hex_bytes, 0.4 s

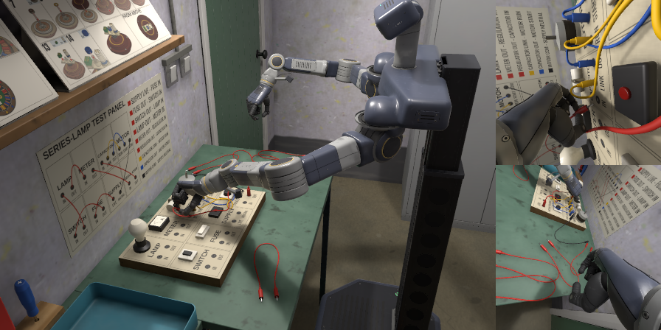R 15 714 1625, 0 100 0, -74 0 -67, 10, tips 18 29 106, 18 64 108, 6 43 74, -10 40 66, -21 39 60. L -269 804 1117, -64 62 -46, 58 0 -81, 0, tips 18 -36 105, 19 -56 107, 6 -45 62, -10 -43 56, -22 -42 51. Base. Camera 874, -2 50 87, 100 5 0

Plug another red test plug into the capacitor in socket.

800800800800800800E658008008008008008008008008008008008008008008008537FF840800800800FF57F87F37F38048177F3800800800800800800800800800800800800
